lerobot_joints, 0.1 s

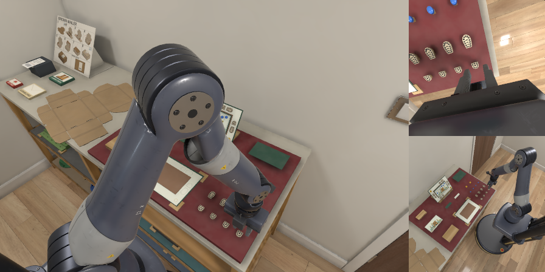R joints 29 40 107 0 33 -29, 385 -180 75, 0 0 -100, 0 -100 0, 31. Torso joints 545. Base. Camera 61 -284 764, 58 43 -69, 59 -81 -1
{"j1.pos": 28.8, "j2.pos": 40.3, "j3.pos": 106.9, "j4.pos": 0.0, "j5.pos": 32.6, "j6.pos": -28.9, "grip.pos": 28, "t1.pos": 545.4, "forward.pos": 0.0, "left.pos": 0.0, "turn_left.pos": 0.0}

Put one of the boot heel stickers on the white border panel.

{"j1.pos": 28.8, "j2.pos": 40.3, "j3.pos": 106.9, "j4.pos": 0.0, "j5.pos": 32.6, "j6.pos": -28.8, "grip.pos": 28, "t1.pos": 545.4, "forward.pos": 0.0, "left.pos": 1.2, "turn_left.pos": 0.0}
